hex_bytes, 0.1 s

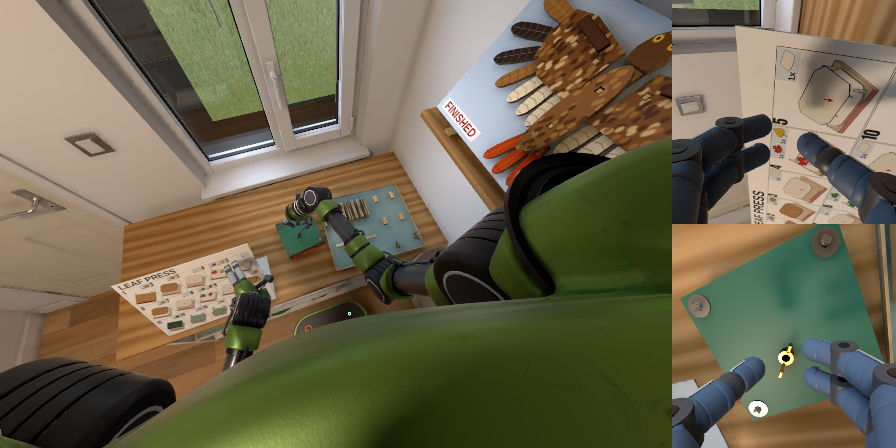R -157 849 399, -12 99 3, 99 11 13, 26, tips 0 -22 146, 12 21 146, -12 21 147. L -326 721 176, -60 37 71, 13 92 -37, 18, tips 0 18 146, 12 -17 146, -12 -17 147. Base. Head -20 64. Camera 1771, 0 90 43, 100 0 0

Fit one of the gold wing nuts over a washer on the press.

7B380185C7AE80A950CAD800800800800800800800800800800800800800800800DC0800800800800800800800800800800800800800800
